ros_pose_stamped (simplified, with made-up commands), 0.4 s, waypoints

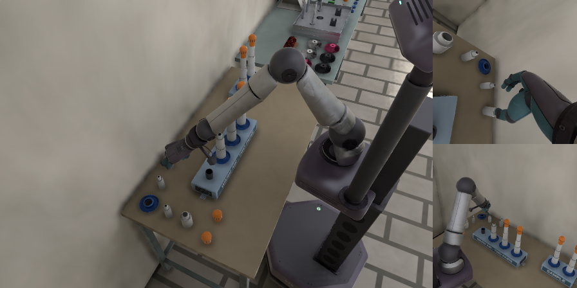R 552 366 924, 42 -15 -89, 34 94 1, 50, tips 15 14 124, 24 80 126, 7 79 125, -10 40 66, -22 39 60. Base. Camera -74 784 1884, 44 -47 -77, -77 -64 -6
pose: {position: {x: 0.5523, y: 0.3660, z: 0.9244}, orientation: {x: 0.170, y: 0.958, z: -0.036, w: 0.227}}
gripper: {position: 0.0500}
thumb: {thumb_x: 0.0148, thumb_y: 0.0145, thumb_z: 0.1241}
index: {index_x: 0.0239, index_y: 0.0795, index_z: 0.1255}
middle: {middle_x: 0.0067, middle_y: 0.0794, middle_z: 0.1253}
ring: {ring_x: -0.0098, ring_y: 0.0403, ring_z: 0.0659}
little: {little_x: -0.0217, little_y: 0.0389, little_z: 0.0597}
base: {forward: 0.0000, left: 0.0000, turn_left: 0.000}

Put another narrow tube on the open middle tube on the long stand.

pose: {position: {x: 0.5853, y: 0.4082, z: 0.8792}, orientation: {x: 0.359, y: 0.929, z: -0.029, w: 0.081}}
gripper: {position: 0.0499}
thumb: {thumb_x: 0.0149, thumb_y: 0.0137, thumb_z: 0.1243}
index: {index_x: 0.0238, index_y: 0.0794, index_z: 0.1256}
ring: {ring_x: -0.0099, ring_y: 0.0406, ring_z: 0.0652}
little: {little_x: -0.0215, little_y: 0.0389, little_z: 0.0597}
base: {forward: -0.0001, left: -0.0001, turn_left: 0.000}
